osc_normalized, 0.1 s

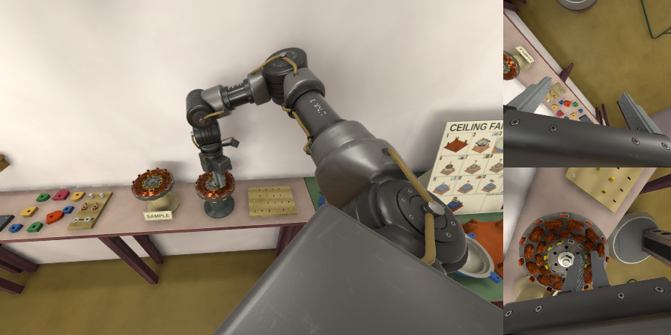R 521 -325 172, -12 -1 -99, -99 -5 12, 14. L 583 246 498, 0 0 -100, 0 100 0, 110. Base. Head -46 43. Camera 108 -60 692, 51 -53 -68, -72 -69 0

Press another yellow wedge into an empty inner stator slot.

[-0.082, -0.067, 0.031, 0.010, -0.011, 0.069, 0.75, 0.000, 0.000, 0.000, 0.000, 0.000, 0.000, -1.00, 0.000, 0.000, 0.000, 0.000, 0.000]
